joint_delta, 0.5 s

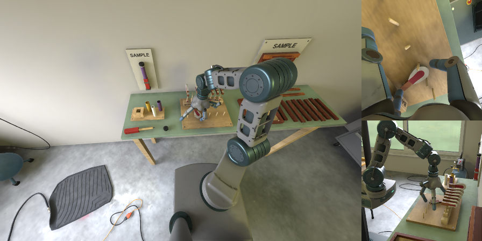R joints 37 -63 12 119 0 49 -88, 489 43 21, 0 0 -100, -40 92 0, 160, tips 0 -126 136, 39 0 158, 0 124 138, -89 0 158. Torso joints 519. Base. Camera 12 163 646, 57 0 -82, -1 -100 0

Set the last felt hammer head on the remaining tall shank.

R500500507504500488500500t500500500i499500500m500502498r500500500 B500500500
